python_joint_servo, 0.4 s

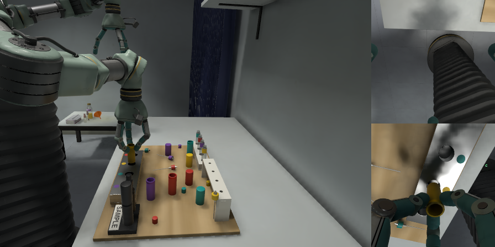R joints 14 74 -25 121 108 -109 -67, 335 -421 100, -2 2 -100, -74 67 3, 16, tips 0 -14 146, 15 9 146, -15 9 146. L joints 106 10 -85 92 -114 119 -46, 452 -25 360, 0 0 -100, 0 -100 0, 142, tips 0 82 147, 71 -41 147, -71 -41 147. Torso joints 480. Base. Camera 76 -1011 400, 58 74 -33, 79 -61 4
right.servo_j([0.251, 1.286, -0.441, 2.105, 1.878, -1.906, -1.164])
right.gripper.move(0.016)
right.move_thumb(0.000, -0.014, 0.146)
right.move_index(0.015, 0.009, 0.146)
right.move_middle(-0.015, 0.009, 0.146)
left.servo_j([1.850, 0.168, -1.488, 1.609, -1.995, 2.079, -0.806])
left.gripper.move(0.142)
left.move_thumb(0.000, 0.082, 0.147)
left.move_index(0.071, -0.041, 0.147)
left.move_middle(-0.071, -0.041, 0.147)
torso.move(0.480)
base.move(0.000, 0.000, 0.000)

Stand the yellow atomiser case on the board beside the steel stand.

right.servo_j([0.231, 1.266, -0.443, 2.089, 1.844, -1.890, -1.183])
right.gripper.move(0.001)
right.move_thumb(0.000, 0.002, 0.137)
right.move_index(-0.005, -0.003, 0.134)
right.move_middle(0.004, -0.003, 0.134)
